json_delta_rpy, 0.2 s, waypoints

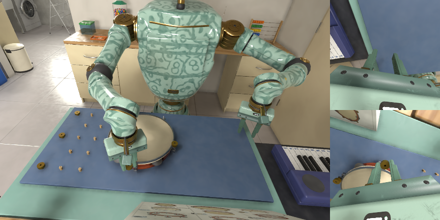R 637 -133 104, 2 0 -100, 49 -87 1, 24. L 451 296 108, 1 1 -100, -39 -92 -1, 42. Base. Camera 974 -23 603, -78 -1 -62, -6 100 5

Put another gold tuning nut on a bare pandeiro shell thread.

{"right": {"position": {"x": -104.0, "y": 36.8, "z": 4.7}, "rotation": {"roll": -0.1, "pitch": 0.6, "yaw": 24.5}, "grip": 0.00}, "left": {"position": {"x": 0.0, "y": -0.1, "z": 0.2}, "rotation": {"roll": 0.1, "pitch": 0.0, "yaw": -0.2}}}
